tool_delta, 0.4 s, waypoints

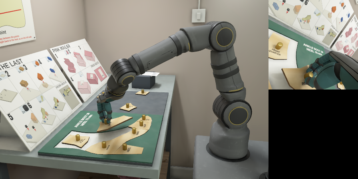R -107 361 787, 4 100 2, -63 0 78, 6, tips 12 29 104, 20 49 106, 5 46 105. Base. Camera 1244, -1 31 95, 100 3 0

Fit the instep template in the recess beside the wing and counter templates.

R512486519500500504494t501506499i499494498m500497499 B500500500
